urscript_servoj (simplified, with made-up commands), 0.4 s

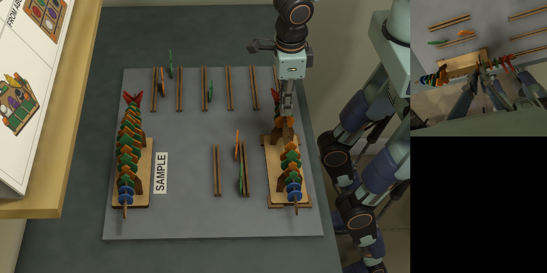R joints -45 23 -23 120 15 41 17, 387 175 167, -4 0 -100, -8 -100 0, 8. Torso joints 403. Base. Camera 672 1150 1097, -6 -69 -72, -99 10 -1
servoj([-0.7875, 0.3994, -0.4010, 2.1014, 0.2618, 0.7192, 0.2952])
rq_move(240)
set_torso([0.403])
set_base([0.000, 0.000, 0.0000])

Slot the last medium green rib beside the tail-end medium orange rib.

servoj([-0.7819, 0.3536, -0.4155, 2.0823, 0.2242, 0.7810, 0.2849])
rq_move(238)
